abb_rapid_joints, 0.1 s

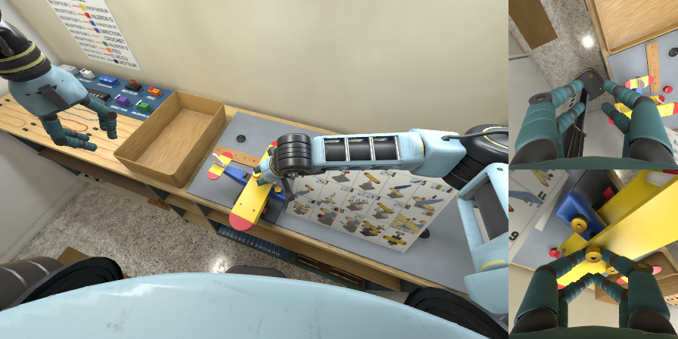R joints 83 32 -99 121 -123 73 159, 418 -14 210, 34 17 -92, -44 90 0, 17, tips 18 -16 130, 19 17 131, -19 6 127, -19 -6 127. L joints 110 84 -84 119 -74 112 1, 359 358 416, 0 0 -100, 80 -60 0, 26, tips 19 21 131, 19 -21 131, -19 -21 131, -19 21 131. Torso joints 856. Base. Head 5 57. Camera 123 8 693, 54 4 -84, 8 -100 0
T_ROB_R: MoveAbsJ [82.8,31.6,-98.7,121.2,-123.2,73.3,159.1], vmax, fine, tool0;
T_ROB_R: g_MoveTo 17.0;
T_ROB_R: Set_thumb [18.4,-16.4,130.4];
T_ROB_R: Set_index [18.6,16.8,131.0];
T_ROB_R: Set_middle [-18.6,5.7,127.0];
T_ROB_R: Set_ring [-18.6,-5.6,127.1];
T_ROB_L: MoveAbsJ [110.5,84.5,-83.7,119.4,-74.4,112.1,1.0], vmax, fine, tool0;
T_ROB_L: g_MoveTo 26.2;
T_ROB_L: Set_thumb [18.6,21.0,130.6];
T_ROB_L: Set_index [18.6,-21.5,131.0];
T_ROB_L: Set_middle [-18.6,-20.7,131.0];
T_ROB_L: Set_ring [-18.6,20.5,130.7];
Set_torso [856.3];
Set_base [0.0,0.0,0.0];
Set_head [4.6,57.2];

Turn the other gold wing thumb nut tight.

T_ROB_R: MoveAbsJ [82.7,29.9,-98.3,120.8,-123.9,76.7,166.2], vmax, fine, tool0;
T_ROB_R: g_MoveTo 2.1;
T_ROB_R: Set_thumb [18.5,-2.2,124.5];
T_ROB_R: Set_index [18.6,-6.5,119.6];
T_ROB_R: Set_middle [-18.6,-4.8,121.8];
T_ROB_R: Set_ring [-18.6,4.9,121.9];
T_ROB_L: MoveAbsJ [110.6,84.4,-83.5,119.4,-74.2,112.2,1.2], vmax, fine, tool0;
T_ROB_L: g_MoveTo 26.4;
T_ROB_L: Set_thumb [18.6,21.8,130.6];
T_ROB_L: Set_index [18.6,-21.2,130.9];
T_ROB_L: Set_middle [-18.6,-20.9,131.0];
T_ROB_L: Set_ring [-18.6,20.1,130.5];
Set_torso [855.2];
Set_base [0.0,-0.1,0.0];
